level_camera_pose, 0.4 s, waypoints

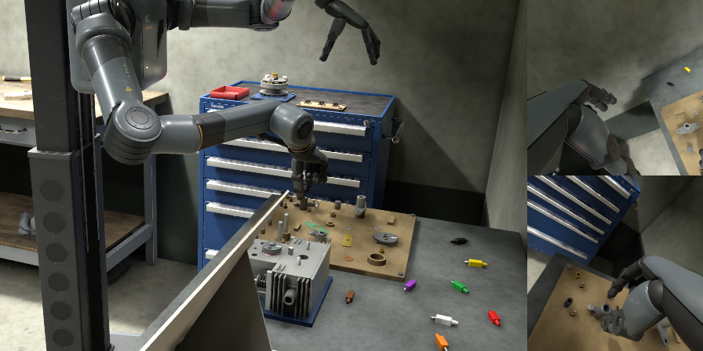R 122 472 1305, 1 100 4, 55 -4 83, 15, tips 17 24 123, 25 68 125, 6 44 75, -13 40 67. L 211 159 1391, 0 100 0, -100 0 9, 96, tips 17 13 122, 29 -106 123, 6 -107 125, -18 -107 121. Base. Camera 522, 1 32 95, 100 -4 0
R530618576501600504555496583015t500500500i500500500m500500500r500500500 L553540598500600500400500509096t500500500i500500500m500500500r500500500 B500500500

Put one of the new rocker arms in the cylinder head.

R531622576501600504555496584016
